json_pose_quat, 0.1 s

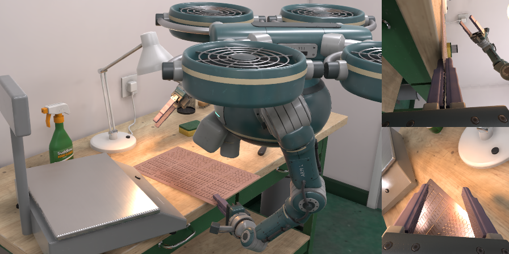R 273 -505 966, 66 40 -64, -9 -80 -59, 60. L 104 -145 855, 31 -95 -1, 1 -1 100, 2. Camera 322 1207 1648, -9 -92 -38, -100 9 3
{"right": {"position": [0.273, -0.505, 0.966], "rotation": [0.277, -0.892, 0.153, -0.323], "gripper": 0.060}, "left": {"position": [0.104, -0.145, 0.855], "rotation": [0.695, 0.702, 0.111, 0.108], "gripper": 0.002}}

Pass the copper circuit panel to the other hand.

{"right": {"position": [0.258, -0.499, 0.977], "rotation": [0.309, -0.883, 0.161, -0.315]}, "left": {"position": [0.108, -0.140, 0.870], "rotation": [0.700, 0.697, 0.106, 0.114], "gripper": 0.000}}
